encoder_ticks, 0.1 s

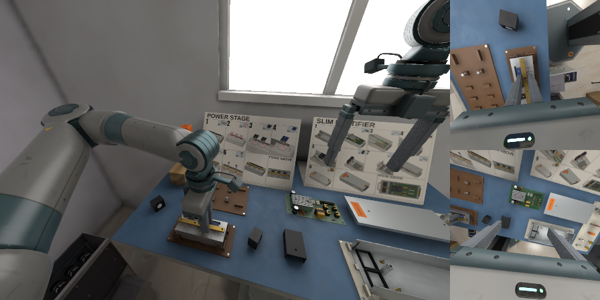R joints 133 49 -101 112 -56 100 -117, 473 -262 272, 0 0 -100, 0 -100 0, 128. L joints 102 32 -90 136 102 -87 9, 395 105 62, 0 0 -100, -100 10 0, 17. Torso joints 585. Base. Camera 144 12 483, 84 13 -53, 15 -99 0
3564,2606,901,3320,1414,3188,719,128,3213,2414,1027,3601,3207,1055,2145,17,585,0,0,2048

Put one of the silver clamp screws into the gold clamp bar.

3565,2606,901,3321,1414,3188,719,128,3233,2413,1044,3582,3239,1044,2129,17,585,0,0,2048
